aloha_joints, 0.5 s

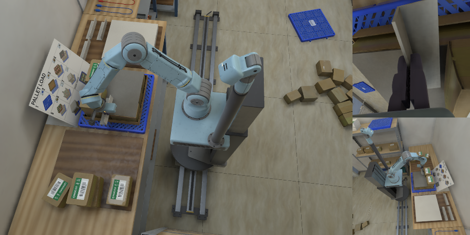R joints 5 40 28 102 -36 60 106, 534 123 171, -14 -1 -99, 99 0 -14, 2. Torso joints 591. Base. Camera 109 619 1391, 4 -39 -92, -99 -12 0
[0.087, 0.703, 0.482, 1.782, -0.631, 1.039, 1.851, 0.03, 0.591, 0.000, 0.000, 0.000]

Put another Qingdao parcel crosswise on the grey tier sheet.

[0.073, 0.687, 0.457, 1.793, -0.642, 0.939, 1.904, 0.00, 0.591, 0.000, 0.000, 0.000]
